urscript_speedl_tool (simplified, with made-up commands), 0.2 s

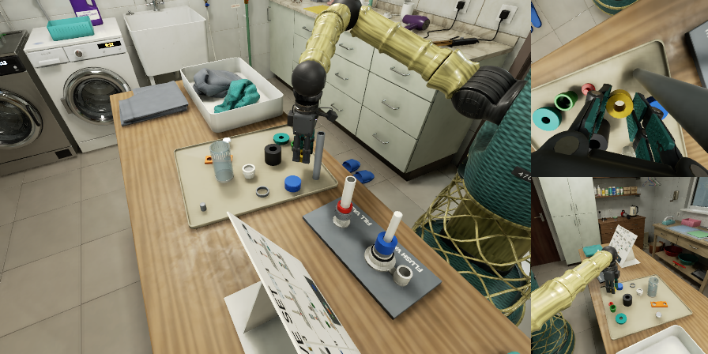R 98 536 697, -1 100 0, -30 0 -95, 37. Camera 612, -2 67 74, 100 3 0

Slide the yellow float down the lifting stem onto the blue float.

speedl(in_tool([-0.001, 0.001, -0.233, 0.00, 0.00, 0.00]), a=5)
rq_move(255)
